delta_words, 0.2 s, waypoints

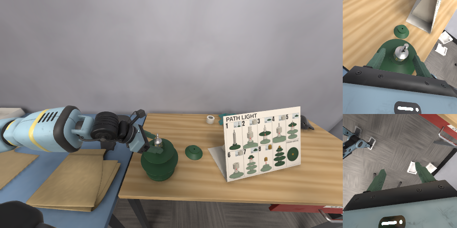R 502 405 -12, 1 100 0, 81 -1 58, 80. L -65 375 328, 64 70 31, 44 -1 -90, 75. Base. Head 14 34. Camera 1351, 0 57 82, 100 0 0

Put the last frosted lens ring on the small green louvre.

R right 0 L left 16 up 17 near 8 tipaway 0 B500500500
